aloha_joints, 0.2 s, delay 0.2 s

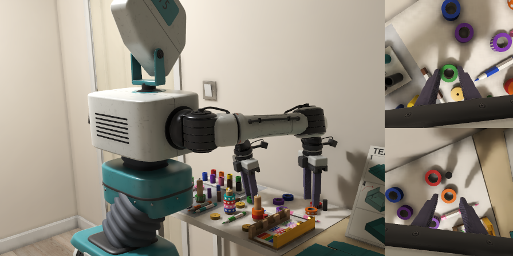R joints 90 28 -106 63 -83 75 -116, 586 -223 54, 0 0 -100, -50 -87 0, 52. L joints 79 11 -96 78 -107 73 -132, 521 -4 23, 16 -6 -98, -38 -92 0, 41. Torso joints 319. Base. Camera -676 -1018 618, 65 73 -20, 74 -67 -4
[1.383, 0.185, -1.682, 1.357, -1.859, 1.274, -2.306, 0.32, 1.563, 0.488, -1.850, 1.093, -1.440, 1.314, -2.028, 0.41, 0.319, 0.000, 0.000, 0.000]

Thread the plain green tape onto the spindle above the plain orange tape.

[1.467, 0.155, -1.638, 1.465, -1.802, 1.362, -2.284, 0.30, 1.563, 0.488, -1.850, 1.092, -1.440, 1.314, -2.029, 0.41, 0.319, 0.000, 0.000, 0.000]
